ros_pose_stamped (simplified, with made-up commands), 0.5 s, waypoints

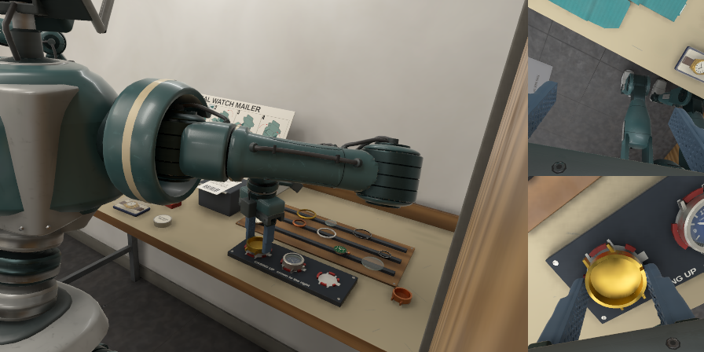R 301 -287 38, 0 0 -100, -57 -82 0, 55. L 342 293 224, 0 0 -100, 0 -100 0, 110. Base. Camera -388 -502 486, 89 27 -37, 32 -95 7
right_pose: {position: {x: 0.3011, y: -0.2871, z: 0.0377}, orientation: {x: -0.955, y: 0.296, z: 0.002, w: 0.002}}
right_gripper: {position: 0.0552}
left_pose: {position: {x: 0.3417, y: 0.2928, z: 0.2244}, orientation: {x: -1.000, y: 0.000, z: 0.000, w: 0.000}}
left_gripper: {position: 0.1100}
base: {forward: 0.0000, left: 0.0000, turn_left: 0.000}

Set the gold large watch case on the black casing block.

right_pose: {position: {x: 0.3016, y: -0.2872, z: 0.0305}, orientation: {x: -0.955, y: 0.296, z: 0.002, w: 0.002}}
right_gripper: {position: 0.0506}
base: {forward: 0.0001, left: 0.0000, turn_left: 0.000}
